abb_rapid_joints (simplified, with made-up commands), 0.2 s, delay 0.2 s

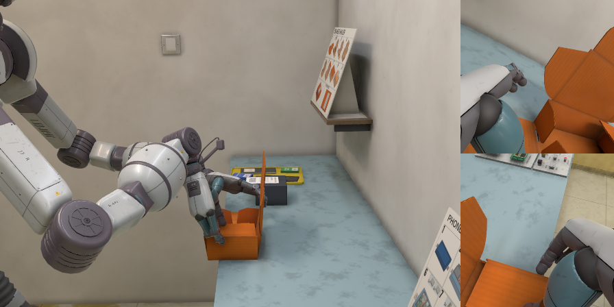R joints 59 30 -56 110 26 -115 165, 660 -120 842, 42 25 -87, -19 -91 -36, 30, tips 21 23 153, 22 93 154, 9 54 93. L joints 42 39 -35 88 103 -33 9, 728 120 820, -6 -90 -42, -100 6 0, 119, tips 21 44 130, 30 -159 131, 6 -161 131. Torso joints 496. Base. Camera 504 -1457 1388, 14 96 -24, 99 -15 -3
T_ROB_R: MoveAbsJ [59.1,30.3,-55.6,110.2,25.7,-115.0,164.8], v10, fine, tool0;
T_ROB_R: g_MoveTo 29.8;
T_ROB_R: Set_thumb [21.2,23.3,153.2];
T_ROB_R: Set_index [22.0,92.7,154.3];
T_ROB_R: Set_middle [8.9,54.2,92.5];
T_ROB_L: MoveAbsJ [41.6,38.9,-34.7,87.5,102.6,-32.5,8.7], v10, fine, tool0;
T_ROB_L: g_MoveTo 119.0;
T_ROB_L: Set_thumb [21.3,44.0,130.2];
T_ROB_L: Set_index [29.6,-159.4,130.6];
T_ROB_L: Set_middle [5.5,-160.6,131.3];
Set_torso [495.9];
Set_base [0.0,0.0,0.0];

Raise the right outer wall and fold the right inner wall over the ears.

T_ROB_R: MoveAbsJ [59.1,30.2,-55.7,110.0,25.6,-115.0,164.7], v10, fine, tool0;
T_ROB_R: g_MoveTo 29.4;
T_ROB_R: Set_thumb [21.2,24.0,153.3];
T_ROB_R: Set_middle [8.9,54.3,92.7];
T_ROB_L: MoveAbsJ [41.2,38.3,-34.6,87.1,102.4,-31.5,8.7], v20, fine, tool0;
T_ROB_L: Set_thumb [21.0,44.3,130.2];
T_ROB_L: Set_index [30.0,-159.3,130.3];
T_ROB_L: Set_middle [5.5,-160.7,131.3];
Set_base [0.2,-0.2,0.0];
